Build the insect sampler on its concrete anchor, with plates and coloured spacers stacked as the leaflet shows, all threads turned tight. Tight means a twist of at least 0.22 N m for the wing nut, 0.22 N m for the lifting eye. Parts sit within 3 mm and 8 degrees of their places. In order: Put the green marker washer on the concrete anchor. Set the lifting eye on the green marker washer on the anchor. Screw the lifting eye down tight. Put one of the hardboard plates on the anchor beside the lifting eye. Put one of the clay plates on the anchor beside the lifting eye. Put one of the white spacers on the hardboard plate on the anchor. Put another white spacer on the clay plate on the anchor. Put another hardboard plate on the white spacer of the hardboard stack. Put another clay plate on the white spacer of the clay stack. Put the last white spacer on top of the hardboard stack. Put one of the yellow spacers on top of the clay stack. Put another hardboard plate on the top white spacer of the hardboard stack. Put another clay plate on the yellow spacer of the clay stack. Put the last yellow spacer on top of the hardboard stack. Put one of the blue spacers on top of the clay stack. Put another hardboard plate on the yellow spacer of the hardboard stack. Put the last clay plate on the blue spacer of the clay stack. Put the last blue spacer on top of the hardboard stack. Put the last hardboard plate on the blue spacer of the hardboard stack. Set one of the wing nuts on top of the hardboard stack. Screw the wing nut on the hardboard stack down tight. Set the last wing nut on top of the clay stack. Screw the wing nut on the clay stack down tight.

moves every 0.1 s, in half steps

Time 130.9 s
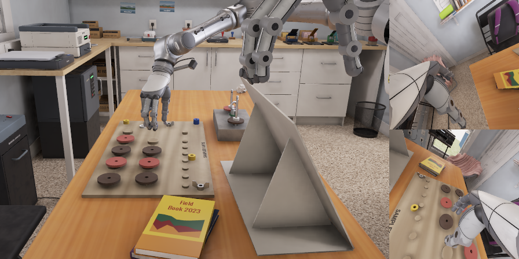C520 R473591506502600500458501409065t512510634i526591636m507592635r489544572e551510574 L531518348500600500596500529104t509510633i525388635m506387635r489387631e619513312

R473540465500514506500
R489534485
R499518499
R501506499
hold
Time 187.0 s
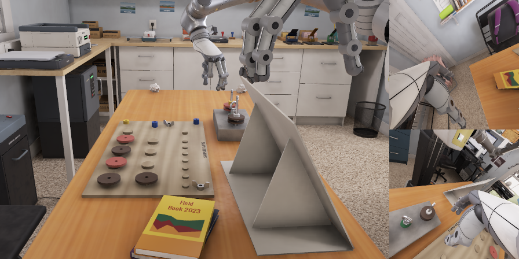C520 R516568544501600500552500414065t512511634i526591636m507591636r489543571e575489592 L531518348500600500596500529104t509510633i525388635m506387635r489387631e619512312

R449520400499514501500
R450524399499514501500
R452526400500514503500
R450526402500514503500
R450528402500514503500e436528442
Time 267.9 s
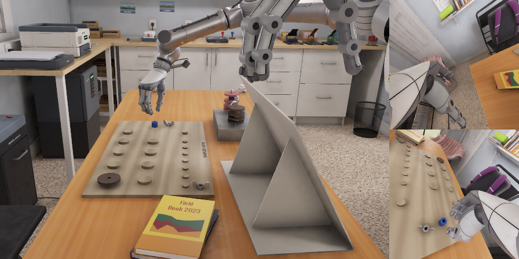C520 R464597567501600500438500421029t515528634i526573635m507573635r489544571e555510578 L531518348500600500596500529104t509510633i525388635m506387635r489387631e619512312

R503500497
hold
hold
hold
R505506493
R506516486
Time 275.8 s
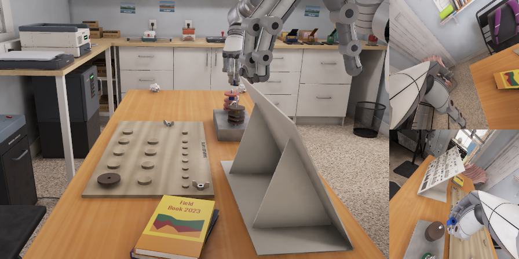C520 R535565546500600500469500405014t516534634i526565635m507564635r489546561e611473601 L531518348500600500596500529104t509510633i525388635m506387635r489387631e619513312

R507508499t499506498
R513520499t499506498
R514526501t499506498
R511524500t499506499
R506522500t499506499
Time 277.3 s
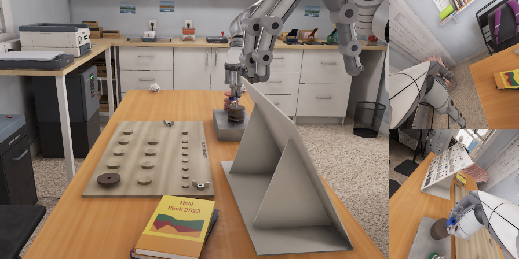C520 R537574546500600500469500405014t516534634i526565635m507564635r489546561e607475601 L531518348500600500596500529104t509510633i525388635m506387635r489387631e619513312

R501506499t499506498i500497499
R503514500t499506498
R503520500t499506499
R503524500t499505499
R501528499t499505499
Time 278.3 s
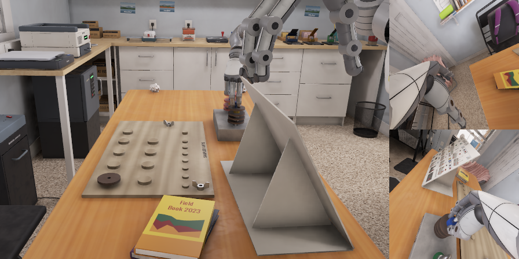C520 R537584546500600500469500405015t516533634i526565636m507564636r489546561e602477601 L531518348500600500596500529104t509510633i525388635m506387635r489387631e619513312

Rt500499500
Ri500501500m500501500
Rt500499500i500501500m500502500
Rt500497500i500504500m500504500
Rt499495500i500507500m500507500r500499503
Rt499496500i499506500r500499505
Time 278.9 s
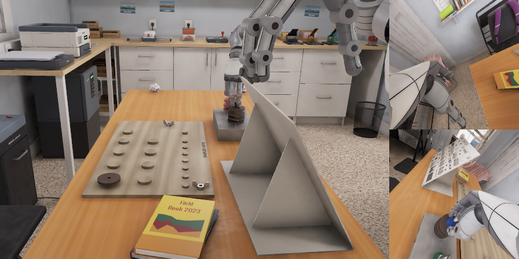C520 R537584546500600500469500405023t515530634i526570635m507569635r489546562e602477601 L531518348500600500596500529104t509510633i525388635m506387635r489387631e619513312

Rt500499500r500499506
R501494499r500499506
R501480499r500499505
R501460499t500499500i500501500m500501500r500499503
R495434491499502501500t499495500i500505500m500505500
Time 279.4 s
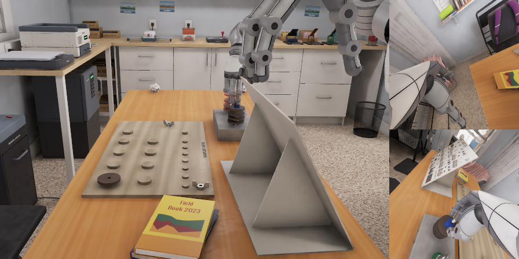C520 R537580546500600500469500405028t515529634i525573635m507573636r489544571e604476601 L531518348500600500596500529104t509510633i525388635m506387635r489387631e619513312

R482420481t499492500i500508500m500508500
R459438456500504500500t498490500i500510500m500510500
R436464434501508499500t498489500i500510500m500511500
R423486419500510500500t498489500i500511500m500511500
R421494418499508501500
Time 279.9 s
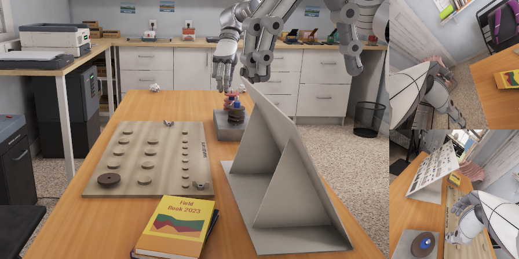C520 R525567534500600501464501407057t513515634i526587636m507588636r489543571e598478600 L531518348500600500596500529104t509510633i525388635m506387635r489387631e619513312

R423498419499508501500e408534476
R423502419499510501500
R421508418500510503500t500499500
R424518418500508503500
R423524419500508503500
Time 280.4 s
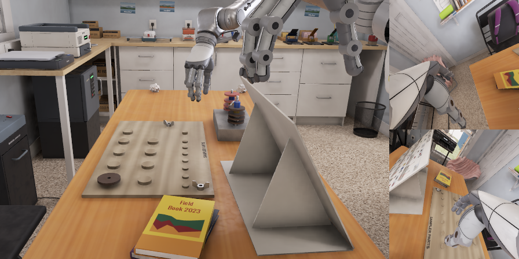C520 R504569512501600500457501410065t512510634i526592636m507591636r489543571e574487591 L531518348500600500596500529104t509510633i525388635m506387635r489387631e619512312

R424528421500510503500
R425530422500510503500
R425530422500508503500e418542432
R425532422500508503500e422536425
R425532422500508503500
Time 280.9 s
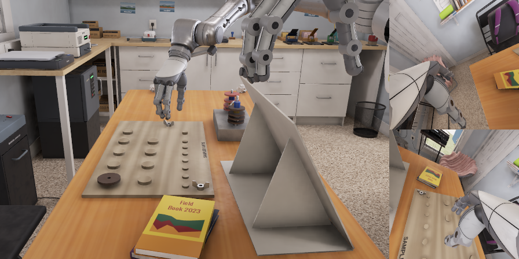C520 R484577492501600500450501413065t512510634i526592636m507591636r489543571e552497575 L531518348500600500596500529104t509510633i525388635m506387635r489387631e619512312

R425532422500510503500
R424530423500510503500
R424532423500508503500
R424532423500508506500
R425534422500508506500e451544390
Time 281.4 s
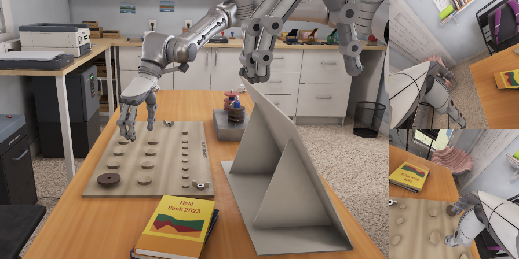C520 R464585472501600500444501417065t512510634i526592636m507591636r489543571e537508552 L531518348500600500596500529104t509510633i525388635m506387635r489387631e619513312

R427534423500510503500e458544384
R432536429500508503500e467544381
R442538440501506504500
R463536463501504504500
R486534485
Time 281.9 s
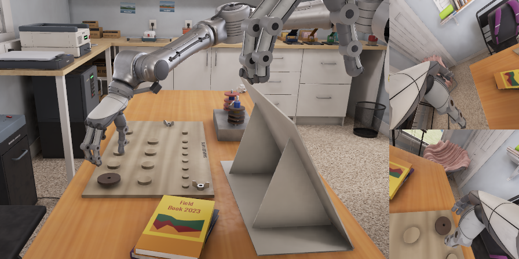C520 R448595455501600500439501421065t512510634i526592636m507591636r489543571e530518526 L531519348500600500596500529104t509510633i525388635m506387635r489387631e619512312

R497520500
hold
hold
hold
hold
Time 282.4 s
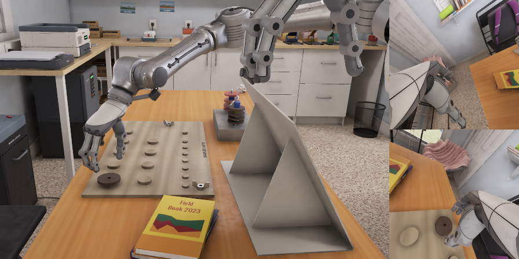C520 R447598455500600500439500421065t512510634i526592636m507591636r489543571e530520525 L531518348500600500596500529104t509510633i525388635m506387635r489387631e620512312

hold
hold
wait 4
R504514499
R506530495
R506538495500502500500
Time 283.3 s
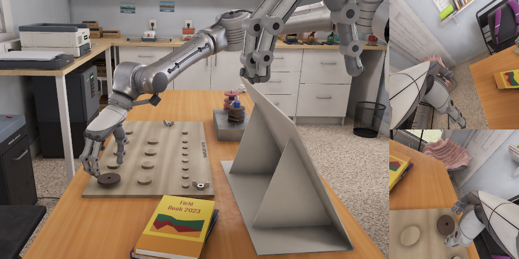C520 R448602454500600500439500421065t512510634i526592636m507591636r489543571e530522523 L531518348500600500596500529104t509510633i525388635m506387635r489387631e619512312

R504536496
R503532500
R504524499
R504512502
hold
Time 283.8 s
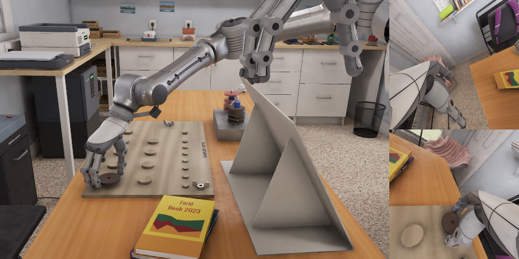C520 R448609454500600500438500422065t512510634i526592636m507591636r489543571e531527520 L531518348500600500596500529104t509510633i525388635m506387635r489387631e619512312

hold
Rt500502500i500499500m500498500
Rt501505500i500495500m500495500
R503498500t501508500i500492500m500491500
Rt502510500i500490500m500490500
Rt502511500i500489500m500489500
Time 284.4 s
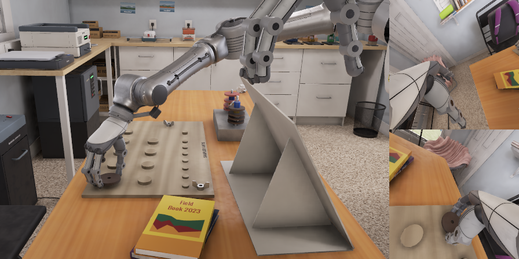C520 R448609453500600500438500422051t513516634i526584636m507583636r489543571e531528520 L531518348500600500596500529104t509510633i525388635m506387635r489387631e619512312

Rt500501500i500499500m500499500
Rt500507499i499499499m500498498r500500499
Rt501514498i499497499m499496498r500500497
Rt501515498i499494499m499494498
Rt501515498i500491499m500491498r500500497
Rt501515498r500500497
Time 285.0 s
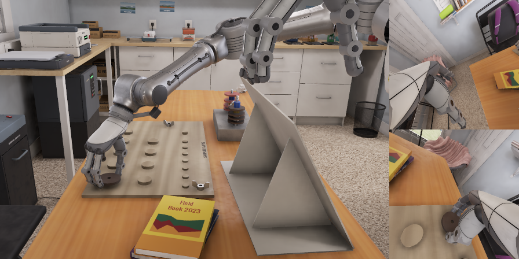C520 R448609453500600500438500422050t513517634i526584635m507583635r489544567e531528520 L531518348500600500596500529104t509510633i525388635m506387635r489387631e619512312

Rt501515498r500500497
Rt501515498i499492499r500500497
R504494502t501515498r500501497
R504484502t501515498r500501497
R504470502t501515498r500501497
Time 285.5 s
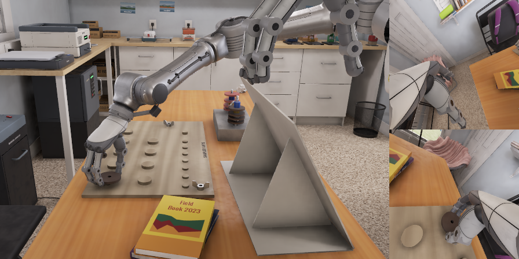C520 R448607453500600500438500422049t513517634i526583635m507583635r489545562e531527521 L531518348500600500596500529104t509510633i525388635m506387635r489387631e619512312

R507450505t501515498r500501498e495470513
R514436512500498500500t501515498e496458528
R533436535500496500500t501515498r500502499e503452562
R557446559500494500500t501515498e513456594
R571454574499492499500t501515498e525458607
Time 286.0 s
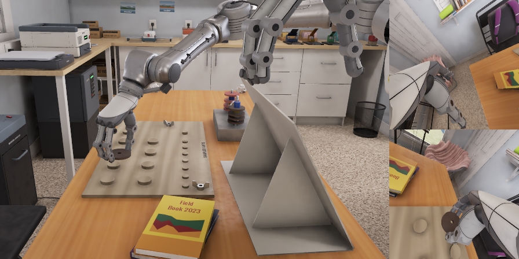C520 R455593462499600501440500420049t513517634i526583635m507583635r489547560e532515536 L531519348500600500596500529104t509510633i525388635m506387635r489387631e619513312

R575460578499490499500t501515498e530462600
R575462578500490497500t501515498e539460595
R575462575500492497500t501515498e542464589
R575460575500492497500t501515498e548460584
R576462577500490497500t501515498
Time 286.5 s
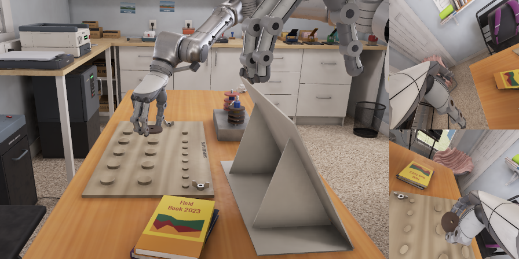C520 R472584479499600500446500416049t513517634i526583635m507583635r489547560e543504562 L531518348500600500596500529104t509510633i525388635m506387635r489387631e620512312

R575460575500490497500t501515498
R575462575500492497500t501515498
R575464575500492497500t501515498
R573466577500490497500t501515498
R575468578500490497500t501515498
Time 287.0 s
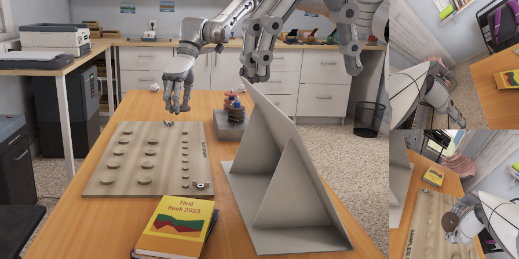C520 R493574501499600500454499411049t513517634i526583635m507583635r489547560e560494582 L531518348500600500596500529104t509510633i525388635m506387635r489387631e619512312

R575472578500490497500t501515498
R578474578500492497500t501515498
R578478578500492497500t501515498
R578480578500490497500t501515498
R578484578500490497500t501515498
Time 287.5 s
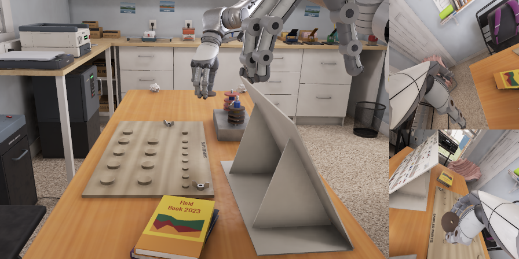C520 R512568522499600500461499408049t513517634i526583635m507583635r489547560e582485595 L531518348500600500596500529104t509510633i525388635m506387635r489387631e619513312

R578488578500490497500t501515498
R576490579501490499500t501515498
R571492574501492499500t501515498
R565496565500492497500t501515498
R548498549500494497500t501515498
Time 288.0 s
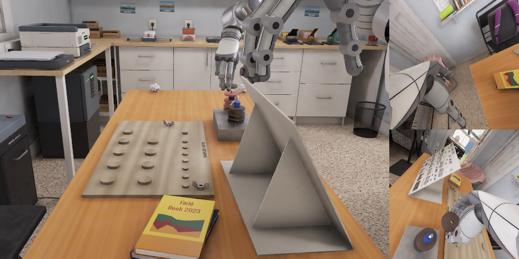C520 R530566540499600500468499405049t513517634i526583635m507583635r489547560e603476600 L531518348500600500596500529104t509510633i525388635m506387635r489387631e619513312

R530500532t501515498
R515500516500498497500t501515498
Rt501515498i498492499
R503498500t501515498
Rt501515498
Rt501515498i499492499
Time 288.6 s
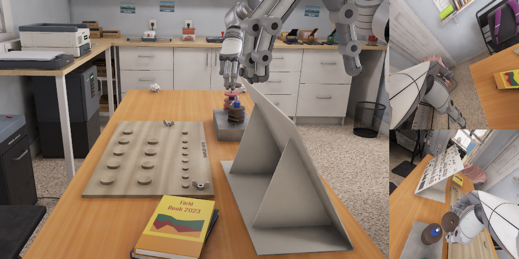C520 R532567543500600500469500405050t513517634i525583635m507583635r489547560e607474601 L531518348500600500596500529104t509510633i525388635m506387635r489387631e619513312

Rt501515498
Rt501515498
Rt501515498
Rt501515498
Rt501515498m500493499
Rt501515498
Rt501515498
Rt501515497m500492498
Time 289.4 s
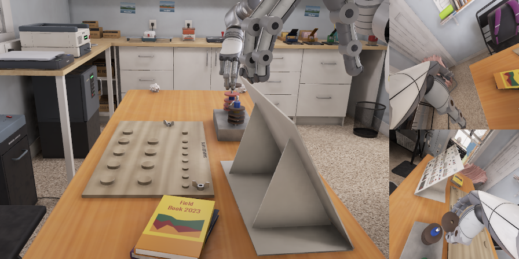C520 R533567543500600500469500405050t513517634i525583635m507583636r489547560e607474601 L531518348500600500596500529104t509510633i525388635m506387635r489387631e619513312

R501498499t501515497
Rt501515498
Rt501515498
Rt501515498
Rt501516498
R507502502t500516498
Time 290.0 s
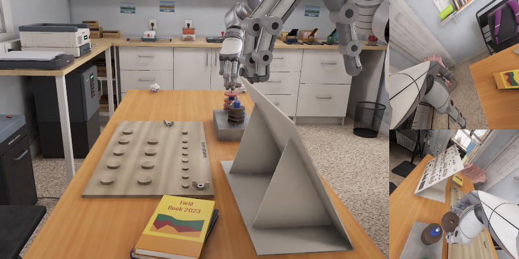C520 R532567543500600500469500405050t513517634i525583635m507582635r489547560e607474601 L531518348500600500596500529104t509510633i525388635m506387635r489387631e619513312

R517512509t500516498
R524520514t500515498
R524522514t500515498e510506505
R518524508t500515498
R508522503t500516498
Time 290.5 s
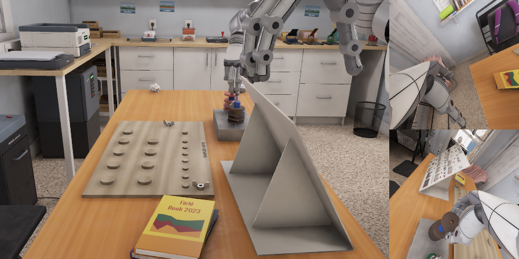C520 R537573546500600500469500405050t513517634i525583635m507582635r489547560e609475601 L531518348500600500596500529104t509510633i525388635m506387635r489387631e619512312

R506520500t500516498
R503516500t500516498
R501512499501500501500t500515498
R501508499t500515498
Rt500516498
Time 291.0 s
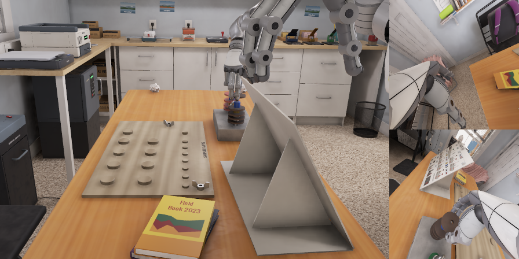C520 R537576546500600500469500405050t513517634i525583635m507582635r489547560e607476601 L531518348500600500596500529104t509510633i525388635m506387635r489387631e619513312

R503500500t500516498
Rt500516497
Rt500515497
Rt500515497
R501502499t500515498
R501508499t500515498i500492499
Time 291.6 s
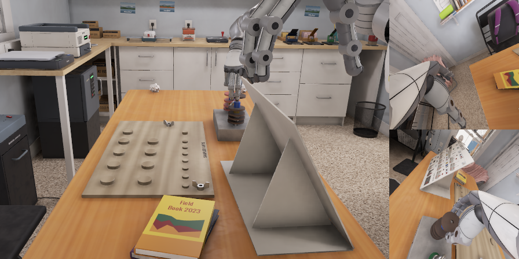C520 R537577546500600500469500405050t513517634i525583635m507582635r489547560e606476601 L531518348500600500596500529104t509510633i525388635m506387635r489387631e619513312

R501512499t500515498
R503514500t500516498
R503514500t500516498
R503510500t500516498
R501506499t500508499i499496499m500496499
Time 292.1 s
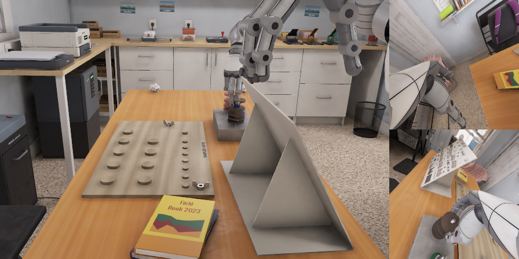C520 R537581546500600500469500405049t513517634i526583635m507582635r489547560e604477601 L531518348500600500596500529104t509510633i525388635m506387635r489387631e619513312

Rt500500499i500499500m500499500
Rt500499500i500501500m500501500
hold
Rt500500501i500501500m500501500
Ri500502500m500502500
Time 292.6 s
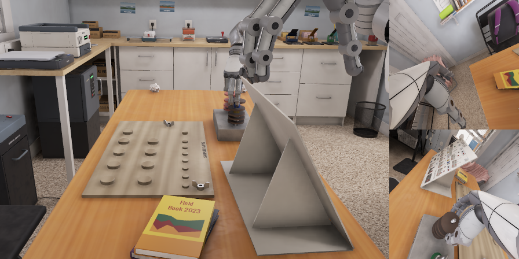C520 R537581546500600500469500405053t513514634i526584635m507584636r489547560e604477601 L531518348500600500596500529104t509510633i525388635m506387635r489387631e619513312

Rt499496500i500505500m500505500
Rm500506500r500498505
R503498500t500498500
Ri499501500r500499506
R503488500m499500500r500499506
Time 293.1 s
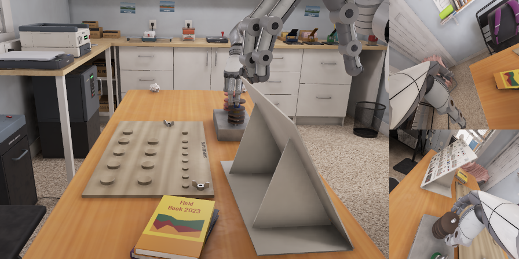C520 R537581546500600500469500405062t512512634i526589635m507590636r489545565e604477601 L531518348500600500596500529104t509510633i525388635m506387635r489387631e619513312

R503470500r500499505
R491448502t501504500i500496500m500496500r500499504
R474432510t501507500i500493500m500493500
R445438520t502510500i500490500m500490500
R417462531t502511500i500489500m500489500
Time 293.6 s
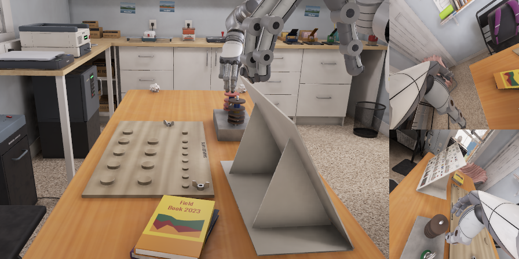C520 R531569548499600500469500405048t513518634i525583635m507583636r489544571e607475601 L531518348500600500596500529104t509510633i525388635m506387635r489387631e619512312

R398488537t502510500i500490500m500489500
R392500540t500503500i500495500m500495500
R397510538t500503500i500497500m500496500
R401524537t500501500
R405540536t500506499i500496500m500496499r500500499
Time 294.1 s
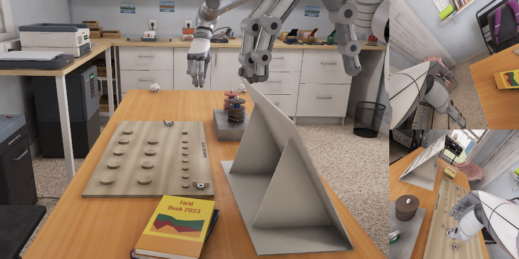C520 R504570558500600499469500405030t515527634i525573635m507573636r489544571e586483597 L531518348500600500596500529104t509510633i525388635m506387635r489387631e619512312

R411556533t500502500i500499500m500500499r500499500
R415570532m500501500e407560458
R422578531r500500501e407568452
R430576527
R440574523
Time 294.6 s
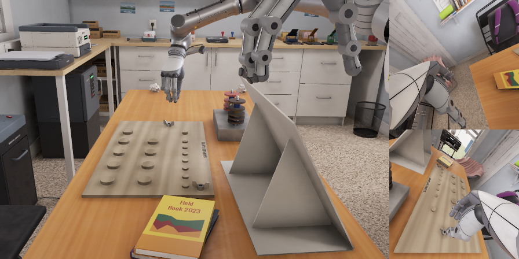C520 R482587566501600499469499405027t515529634i525572635m507573635r489543572e564499586 L531518348500600500596500529104t509510633i525388635m506387635r489387631e619512312

R457566518
R478552509e474566475 Le494502503
R496532504e493546493
hold
R503500500
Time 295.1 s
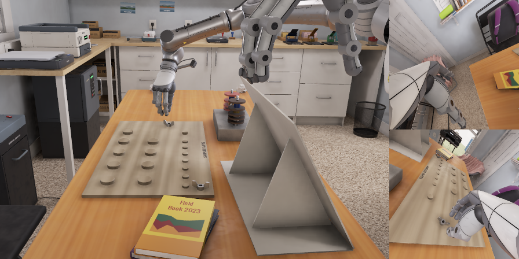C520 R475599569500600500469500405027t515529634i525572635m507573635r489543572e557512581 L531518349500600500596500529104t509510633i525388635m506387635r489387631e619513312

hold
hold
hold
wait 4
R503496497
hold
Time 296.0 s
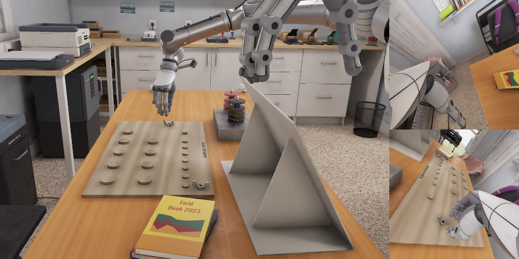C520 R475599568500600500469500405027t515529634i525572635m507573635r489543572e557512581 L531518348500600500596500529104t509510633i525388635m506387635r489387631e619513312

hold
hold
R506506495
R510518488
R512528483
R511530485
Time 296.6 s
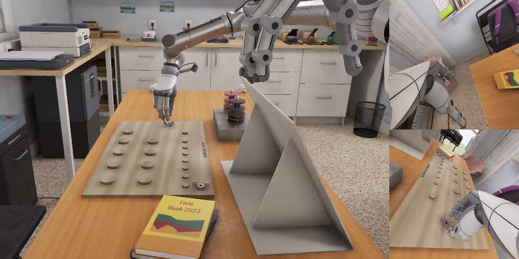C520 R477603566500600500469500405027t515529634i525572635m507573635r489543572e558513581 L531518348500600500596500529104t509510633i525388635m506387635r489387631e619513312

R509528489
R507524493
R504520496
R503516497
R501508499
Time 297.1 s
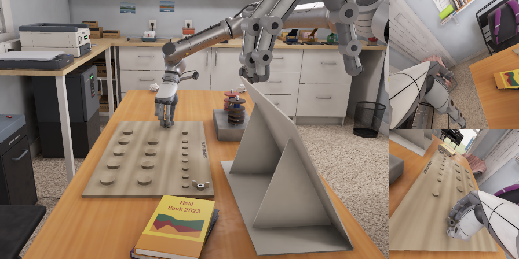C520 R477609565500600500469500405027t515529634i525572635m507573635r489543572e557517580 L531518348500600500596500529104t509510633i525388635m506387635r489387631e619513312

hold
hold
Rt500502500i500498500m500498500
Rt501505500i500495500m500495500
Rm500495500
Rt501506500i500494500m500495500
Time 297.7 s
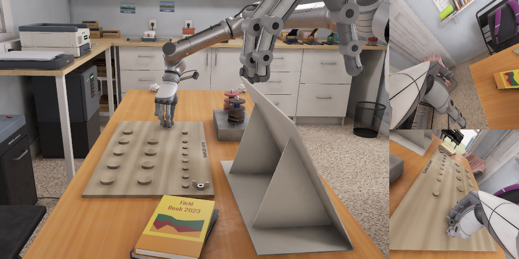C520 R477609565500600501469500405021t515530635i526567635m507568635r489543572e557517580 L531518348500600500596500529104t509510633i525388635m506387635r489387631e619513312

Rt501506500i500495500m500495500
R503502497t501507500i500495500m500495500
Rt501508500i500494500m500495500
Rt502509499i500494500m500495500
Rt502510499i500494500m500494500
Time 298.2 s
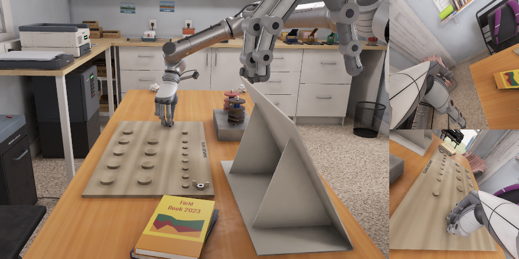C520 R477609565500600501469501405011t516534636i526560636m507561636r489543572e557517580 L531518348500600500596500529104t509510633i525388635m506387635r489387631e619513312

Rt501507498i500498499m500499499
Rt501511497i499497498m500498498r500500498
Rt502514496i499496498m500497498r500500497
Rt502513496r500500497
Rt501512497r500500497
